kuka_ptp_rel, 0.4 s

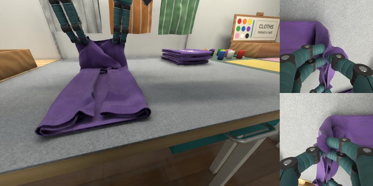R joints 110 53 -58 104 78 -90 -107, 562 -53 892, 30 15 -94, -95 0 -31, 0, tips 0 -7 145, 12 7 144, -12 6 147. L joints 112 55 -61 105 -100 87 74, 561 58 893, 31 -16 -94, 95 1 31, 0, tips 0 6 145, 12 -10 145, -12 -7 147. Torso joints 341. Base. Head -15 28. Camera 178 -24 889, 85 -23 -47, -26 -97 0

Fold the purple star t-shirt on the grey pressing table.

R: PTP_REL {A1 1.11, A2 2.25, A3 1.26, A4 9.55, A5 -1.57, A6 -2.02, A7 6.96}
L: PTP_REL {A1 1.37, A2 2.30, A3 1.18, A4 9.80, A5 -2.06, A6 2.08, A7 7.23}
